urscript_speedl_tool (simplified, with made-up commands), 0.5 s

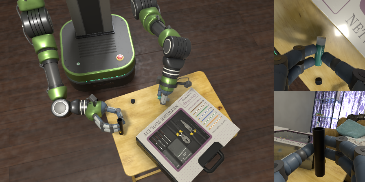R -57 857 305, 80 -19 -57, -60 -25 -76, 12, tips 0 -15 145, 12 14 145, -12 13 146. L 110 889 431, -9 99 -5, -15 -7 -99, 7, tips 0 11 145, 12 -12 147, -12 -13 147. Camera 1573, 1 89 46, 100 -1 0

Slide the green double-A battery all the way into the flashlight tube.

right: speedl(in_tool([0.000, 0.000, 0.000, 0.00, 0.00, 0.00]), a=5)
right: rq_move(255)
right: set_thumb([0.000, 0.000, 0.000])
right: set_index([0.000, 0.000, 0.000])
right: set_middle([0.000, 0.000, 0.000])
left: speedl(in_tool([-0.065, 0.057, -0.037, -0.38, -0.58, -0.08]), a=5)
left: rq_move(255)
left: set_thumb([0.000, 0.000, 0.000])
left: set_index([0.000, 0.000, 0.000])
left: set_middle([0.000, 0.000, 0.000])
